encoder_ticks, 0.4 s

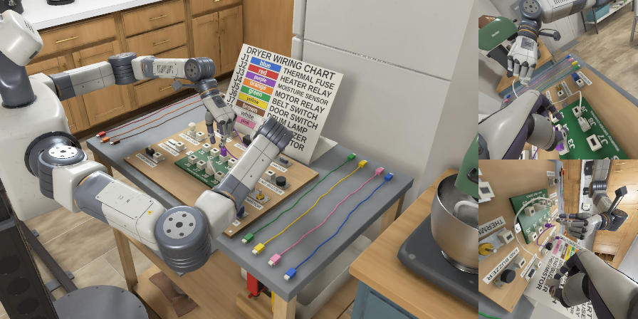R joints 78 71 -67 96 121 -52 -102, 611 -306 148, 75 13 -65, -17 99 0, 4, tips 15 34 125, 15 61 126, 6 45 66, -10 42 59, -21 41 53. L joints 89 10 -78 79 101 -64 -10, 516 -141 113, -14 -6 -99, -18 98 -4, 9, tips 16 -30 124, 16 -64 125, 7 -44 66, -10 -42 59, -22 -40 54. Torso joints 602. Base. Camera -27 -1065 789, 46 68 -57, 82 -57 -2
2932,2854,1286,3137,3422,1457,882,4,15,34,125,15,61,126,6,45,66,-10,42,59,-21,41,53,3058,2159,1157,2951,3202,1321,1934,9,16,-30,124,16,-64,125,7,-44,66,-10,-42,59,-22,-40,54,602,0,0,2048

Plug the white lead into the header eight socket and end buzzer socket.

2872,2844,1260,3187,3382,1550,892,0,15,39,123,17,55,124,6,45,65,-10,42,58,-22,41,54,3097,2169,1122,2927,3079,1363,1859,10,15,-29,124,15,-64,125,6,-44,72,-10,-40,65,-21,-39,60,603,0,0,2048
